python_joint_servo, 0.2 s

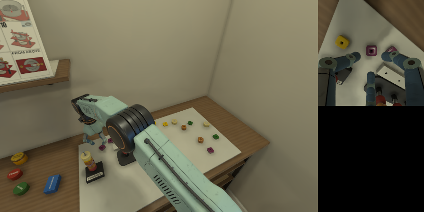R joints -23 56 50 -2 69 108, 619 262 86, 0 1 -100, 9 -100 0, 48, tips 0 -32 146, 28 16 147, -28 16 147. Torso joints 309. Base. Camera 47 172 695, 71 -35 -61, -44 -90 0
arm.servo_j([-0.396, 0.983, 0.866, -0.034, 1.204, 1.885])
arm.gripper.move(0.048)
arm.move_thumb(0.000, -0.032, 0.146)
arm.move_index(0.028, 0.016, 0.147)
arm.move_middle(-0.028, 0.016, 0.147)
torso.move(0.309)
base.move(0.000, 0.000, 0.000)

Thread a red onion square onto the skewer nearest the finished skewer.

arm.servo_j([-0.396, 0.982, 0.868, -0.034, 1.203, 1.885])
